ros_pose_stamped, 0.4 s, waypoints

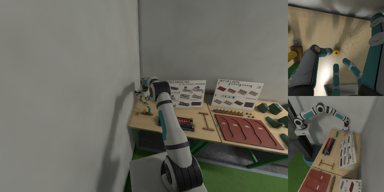R 748 -11 856, 0 0 -100, 36 -93 0, 41, tips 0 -29 146, 111 -36 130, 17 23 147, -17 23 147, -111 -36 130. Base. Camera 24 168 1634, 70 -16 -69, -23 -97 0
pose: {position: {x: 0.7478, y: -0.0110, z: 0.8565}, orientation: {x: -0.983, y: -0.184, z: -0.001, w: 0.001}}
gripper: {position: 0.0412}
thumb: {thumb_x: 0.0000, thumb_y: -0.0287, thumb_z: 0.1463}
index: {index_x: 0.1109, index_y: -0.0363, index_z: 0.1297}
middle: {middle_x: 0.0167, middle_y: 0.0228, middle_z: 0.1467}
ring: {ring_x: -0.0169, ring_y: 0.0234, ring_z: 0.1469}
little: {little_x: -0.1110, little_y: -0.0363, little_z: 0.1296}
base: {forward: 0.0000, left: 0.0000, turn_left: 0.000}

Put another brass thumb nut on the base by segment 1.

pose: {position: {x: 0.7470, y: -0.0179, z: 0.8162}, orientation: {x: -0.982, y: -0.188, z: 0.000, w: 0.001}}
gripper: {position: 0.0416}
index: {index_x: 0.1114, index_y: -0.0366, index_z: 0.1292}
middle: {middle_x: 0.0165, middle_y: 0.0228, middle_z: 0.1468}
ring: {ring_x: -0.0169, ring_y: 0.0233, ring_z: 0.1470}
little: {little_x: -0.1114, little_y: -0.0365, little_z: 0.1291}
